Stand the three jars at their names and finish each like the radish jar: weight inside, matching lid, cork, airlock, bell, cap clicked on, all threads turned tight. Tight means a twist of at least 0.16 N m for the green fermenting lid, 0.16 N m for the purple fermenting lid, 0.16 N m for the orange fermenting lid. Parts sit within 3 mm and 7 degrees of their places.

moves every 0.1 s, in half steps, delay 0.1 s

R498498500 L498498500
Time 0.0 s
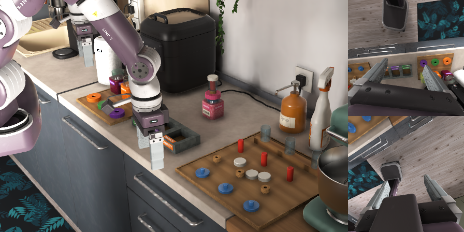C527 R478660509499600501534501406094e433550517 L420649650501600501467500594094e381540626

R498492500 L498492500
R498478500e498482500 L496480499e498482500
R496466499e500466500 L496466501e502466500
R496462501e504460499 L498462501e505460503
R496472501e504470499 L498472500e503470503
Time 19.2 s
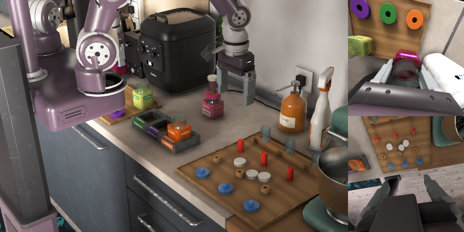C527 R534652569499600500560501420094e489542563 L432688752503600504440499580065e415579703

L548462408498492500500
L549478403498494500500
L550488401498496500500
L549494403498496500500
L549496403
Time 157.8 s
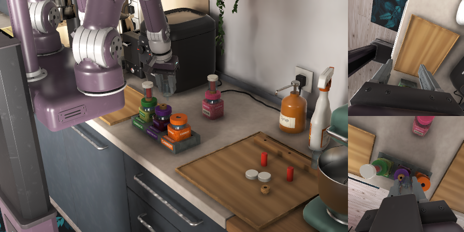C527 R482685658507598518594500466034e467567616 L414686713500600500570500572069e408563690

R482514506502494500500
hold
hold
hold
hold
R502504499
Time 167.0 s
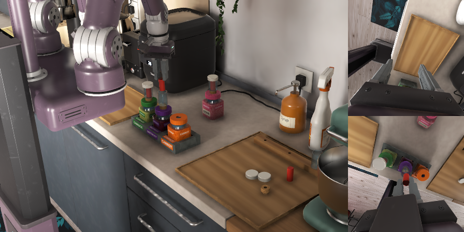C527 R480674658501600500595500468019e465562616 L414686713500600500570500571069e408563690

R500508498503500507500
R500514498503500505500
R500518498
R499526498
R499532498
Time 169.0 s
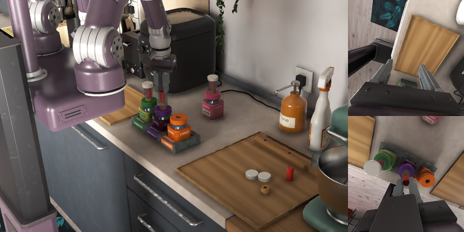C527 R480686658497600502595503468019e468570620 L414686713500600500570500572069e408563690

hold
hold
hold
hold
R499476496
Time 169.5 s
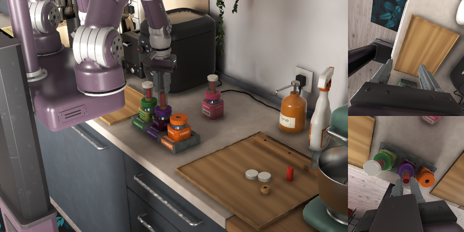C527 R480686658497600502595503468025e468570620 L414686713500600500570500572069e408563690

R504456491500502500500
R526464469500516500500
R550488442500530500531
R563508430498536500500
R568520429498538500500
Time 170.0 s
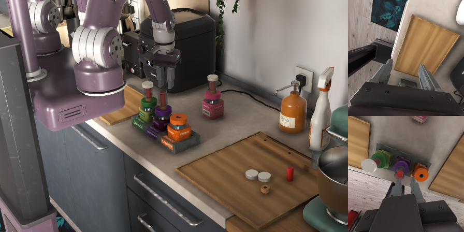C527 R487680650498600502589503454054e473564613 L414686713500600500570500571069e408563690

R568526429498538500500
R566528427498538500500
R566530427499538498500
R564532427499538498500
R566532427498538500500
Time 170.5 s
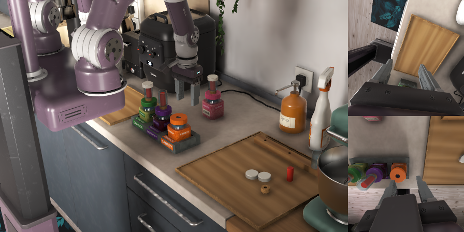C527 R505687631498600501567502426056e487568605 L414686713500600500570500571069e408563690

R566532427498538500500
R566530427499538498500
R566530427499538498500
R566532427499538498500
R568532427499538498500
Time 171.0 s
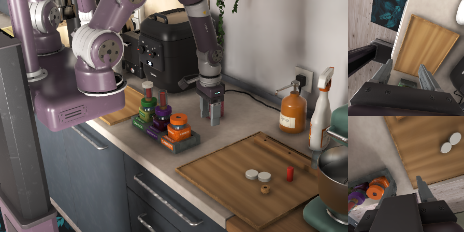C527 R522696613498600501538501407056e501575594 L414686713500600500570500572069e408563690

R568532427499538498500
R566534427499538498500
R566540427500538498500
R565544431500538498500
R558550437499534498500
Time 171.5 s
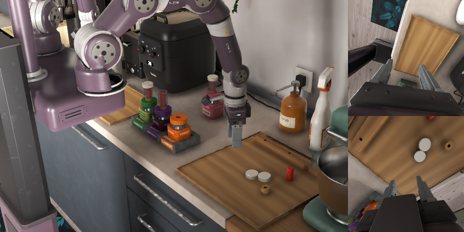C527 R540706594499600501503501400056e513587581 L414686713500600500570500572069e408563690

R548556445499528498500
R531552464499520498500
R517542481499510498500
R506522493
hold
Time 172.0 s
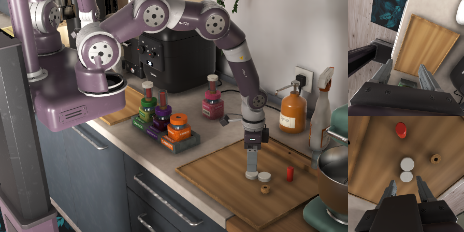C527 R549719584499600500484500401056e518599576 L415686713500600500570500572069e408563690

hold
hold
hold
hold
R500500500
hold
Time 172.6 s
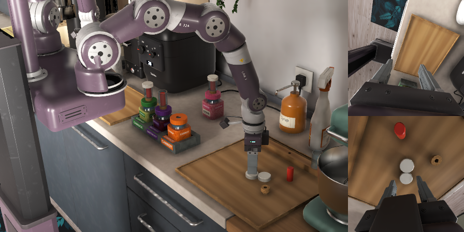C527 R549719584500600500484500401056e518599576 L415686713500600500570500572069e408563690

hold
R498498500
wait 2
R496514499
R496530499
R497534497
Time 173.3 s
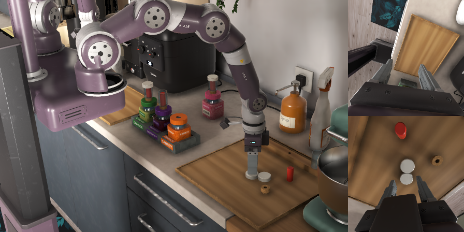C527 R549722584500600500484500401056e518603576 L414686713500600500570500572069e408563690

R499528498
hold
R498502500
hold
R498498500500500500478
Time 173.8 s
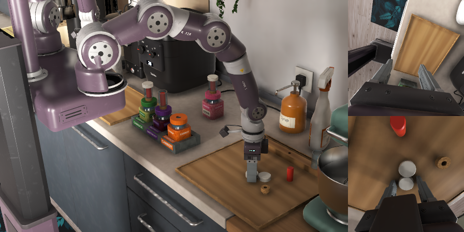C527 R549727584500600500484500401056e518606576 L415686713500600500570500572069e408563690

hold
hold
hold
R498496500
R493480503500498500493
R485464513500492500504
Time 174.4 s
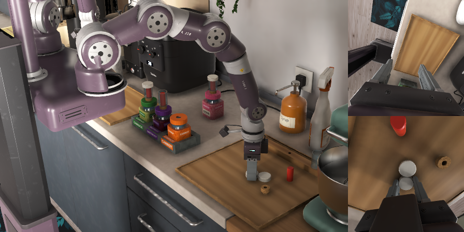C527 R548726584500600500484500401039e518605577 L415686713500600500570500572069e408563690

R466454533500480500500
R447452553500470500500
R436452565500466500500
R433452567500464502500
R433452567500464502500
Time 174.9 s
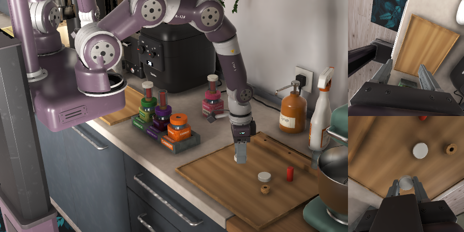C527 R537714597501600500508500400039e511590588 L414686713500600500570500572069e408563690

R435454567501462502500
R436456565501462502500
R434456565500464502500
R434454565500464502500
R434454565501462502500
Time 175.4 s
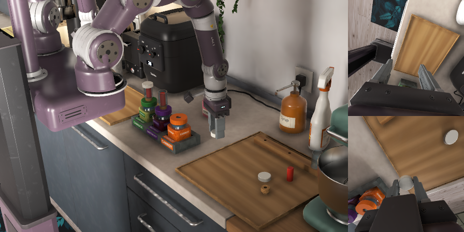C527 R520702615501600499541499409039e498578600 L414686713500600500570500572069e408563690

R433454567501462502500
R433454567500464502500
R434454565500464500500
R436454565502464500500
R436454565501462502500
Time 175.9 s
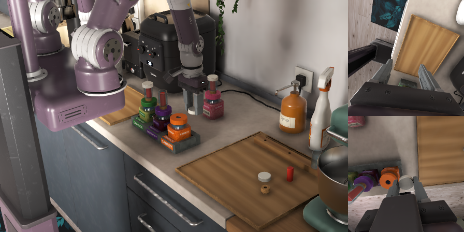C527 R503689633501600500569499428039e482568609 L414686713500600500570500572069e408563690

R436456565500462502500
R436460565500464502500
R436466565501464502500
R439478562501466502500
R447494553500470500500
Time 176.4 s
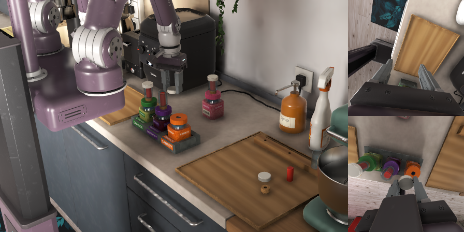C527 R486679651500600500589500455039e469564615 L414686713500600500570500572069e408563690

R463512537500478500500
R479524518502488500500
R492518506
hold
hold
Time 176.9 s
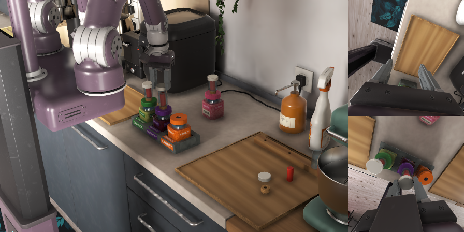C527 R479683658500600500595500468039e466568619 L414686713500600500570500571069e408563690

hold
hold
hold
R501504494509498498500
R502510492517498496500
R500512492518500494500
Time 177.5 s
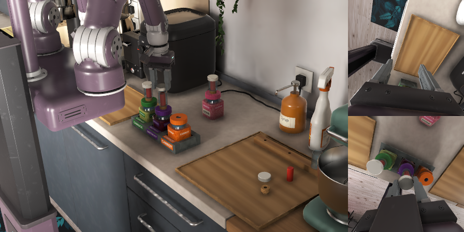C527 R479683658501600503595500468039e466568619 L414686713500600500570500572069e408563690

R499508496515500495500
hold
R500500500
R501500502
R501498502
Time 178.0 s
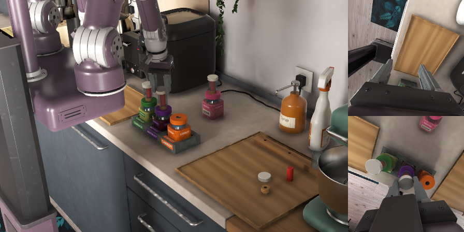C527 R479685658504599513595500468039e466568617 L414686713500600500570500572069e408563690

R500500500491500502500
R500502498482500506500
R501502496482500506500
R501504496487500503500
hold
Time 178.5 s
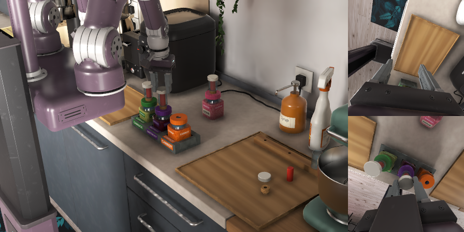C527 R480686658501600502595500468039e467571620 L414686713500600500570500572069e408563690

R499500496498500501500
hold
hold
hold
hold
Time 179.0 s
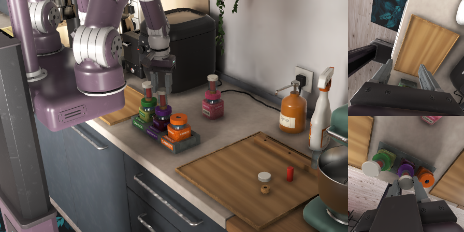C527 R480687658500600500595500468039e467571621 L414686713500600500570500572069e408563690

R499498498500500500510
R499498498500500500509
hold
hold
R501494496
R501486496
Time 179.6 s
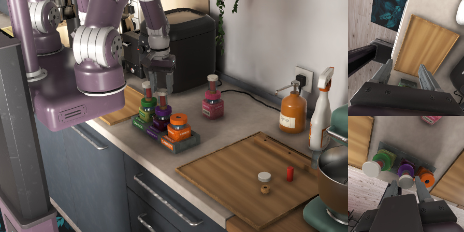C527 R480686658500600500595500468048e467571621 L414686713500600500570500572069e408563690

R499480496
R499482496
R499488496
hold
hold
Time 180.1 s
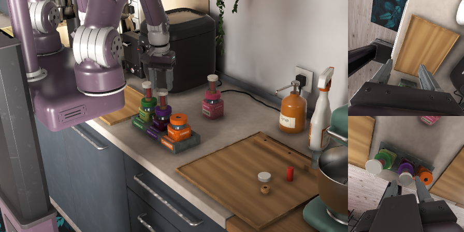C527 R480683658500600500595500468048e467569619 L414686713500600500570500572069e408563690

R500498498502500500474
hold
R499498498
hold
hold
R499506498
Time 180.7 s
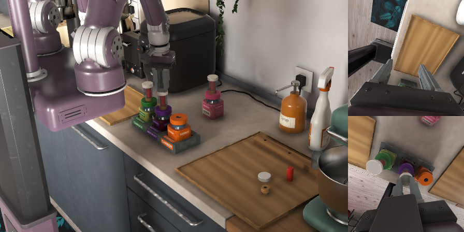C527 R480683658499600500595501468022e467568619 L414686713500600500570500572069e408563690

R499514496
R499514496
R499512496
R499514496
R499516494
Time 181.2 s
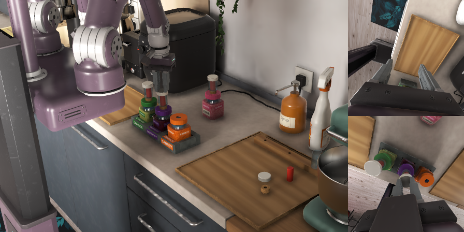C527 R480685658500600501595501468022e467570620 L414686713500600500570500572069e408563690

R499518494
R499520494
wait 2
R499508496
R499498494
R501478496
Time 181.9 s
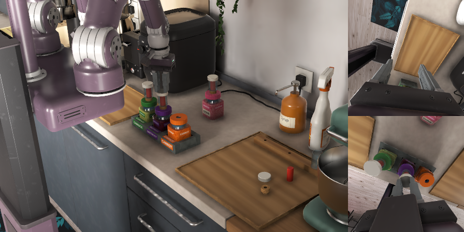C527 R479685658500600501595500468022e467571620 L414686713500600500570500572069e408563690

R504460491500502500500
R523464464500512500500
R546484435500522500500
R560504419500528500500
R566520417500530500515
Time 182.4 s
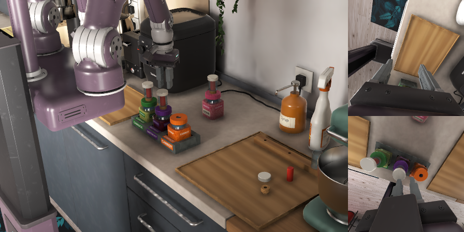C527 R486680649500600501591501458022e472563612 L414686713500600500570500572069e408563690

R566528417498530500500
R566530417498528500500
R564532416500528498500
R563532414500530498500
R563532414498530500500
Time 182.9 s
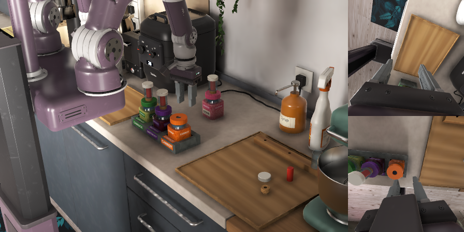C527 R504687627499600501576501435037e487567603 L414686713500600500570500571069e408563690

R564532416498528500500
R566532417499528498500
R566532417500530498500
R564532416500530498500
R565532414499530498500
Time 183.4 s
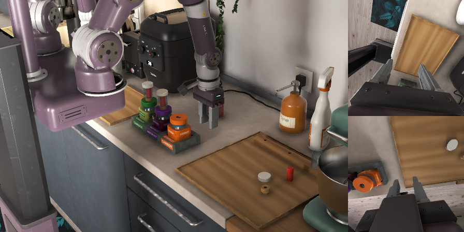C527 R521696606499600501555501417037e502574590 L414686713500600500570500572069e408563690

R565532414499528498500
R565532414498528500500
R564532416498530500500
R564532416499530498500
R564532416499530498500
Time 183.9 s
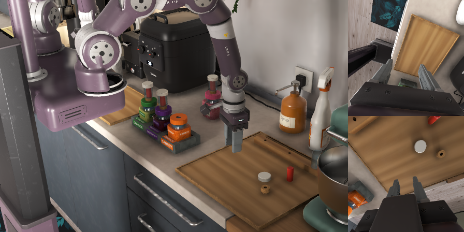C527 R538705584499600501531501405037e513584574 L414686713500600500570500572069e408563690

R564532418499528498500e538544443 Le502500499
R559534421499526498500
R553536428499524498500
R539532447498518500500
R524524469498512500500
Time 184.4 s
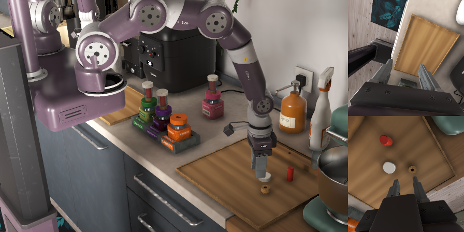C527 R553715564499600501507501400037e521596561 L415686713500600500570500572069e408563690

R511512486
R503502495500502498500
R499498498
hold
hold
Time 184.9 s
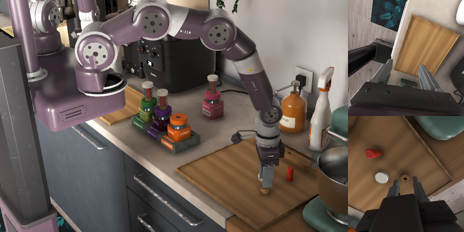C527 R555717561499600501503501400037e521599560 L414686713500600500570500572069e408563690

hold
R499514504
R499530506
R499534504499500498500
R500526500
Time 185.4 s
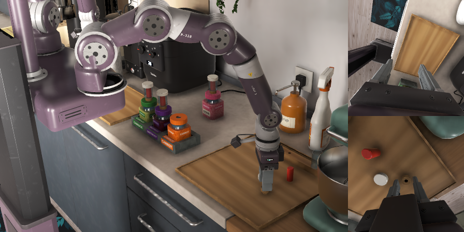C527 R555722562500600500503500400037e522604560 L415686713500600500570500572069e408563690

R498514500
hold
hold
R498498500500500500477
hold
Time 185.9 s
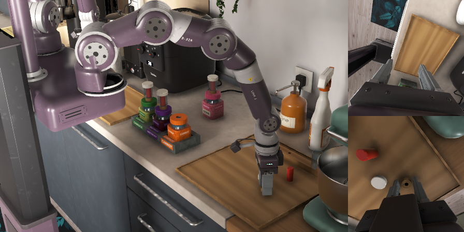C527 R555724562500600500503500400025e522605561 L414686713500600500570500572069e408563690

hold
hold
R496496499
R493482504500498500500
R486466515500494500500
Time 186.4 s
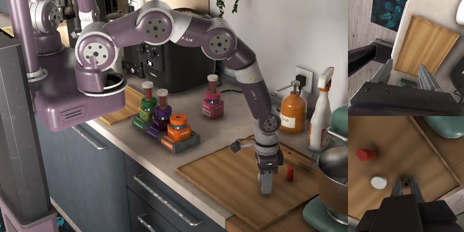C527 R555723562500600500504500400024e521604561 L415686713500600500570500572069e408563690

R467458537500486500500
R447460562500478500500
R437462576500472502500
R435464579501470502500
R435464579501470502500
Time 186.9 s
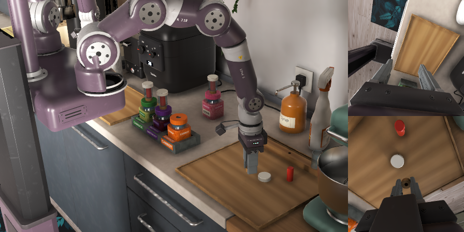C527 R542713578501600499524499403024e517590573 L414686713500600500570500572069e408563690

R433466577501470502500
R433466577502470500500
R435466579502470500500
R435466579500470502500
R435464579500470502500
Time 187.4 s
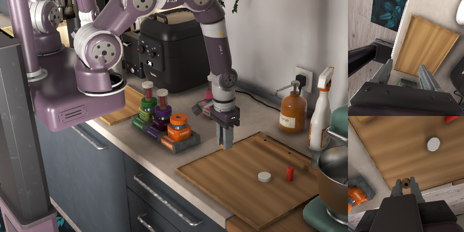C527 R525704599501600499550499413024e506579590 L414686713500600500570500572069e408563690

R435464579501472502500
R433466577501470502500
R433466577501470502500
R435466579502470500500
R435470579502470500500
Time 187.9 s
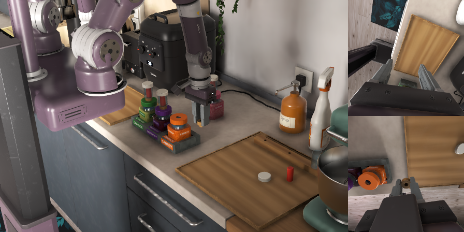C527 R508694621501600500572499430024e491571604 L414686713500600500570500572069e408563690

R433476579501470502500
R437490576500472502500
R446504566500474502500
R463520543502482500500
R481528520502492500500
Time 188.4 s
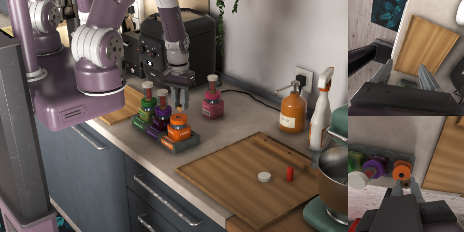C527 R494694639501600499586499449024e479572614 L414686713500600500570500572069e408563690

R492518506
hold
hold
hold
R500508498
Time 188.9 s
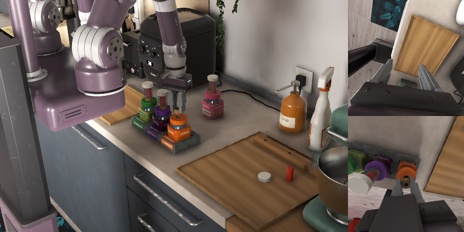C527 R493696640501600500586499450023e479574616 L414686713500600500570500571069e408563690

R500516498
R501516496
R501512496
R501512496
R499512498
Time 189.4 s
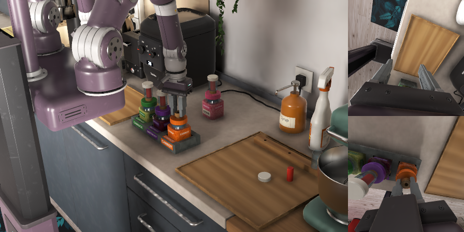C527 R493700640500600500586499450023e480577617 L414686713500600500570500572069e408563690

R499514496
R499518496
R499520496
hold
R499516496
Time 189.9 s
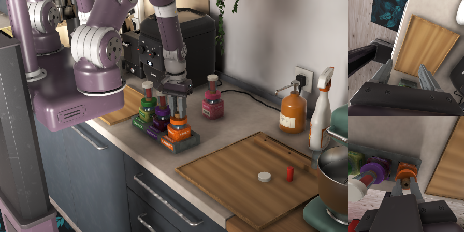C527 R493701640501600500586499450023e480578617 L414686713500600500570500572069e408563690

hold
hold
R499508496
R499502496500498502511
hold
R499502496500500500500
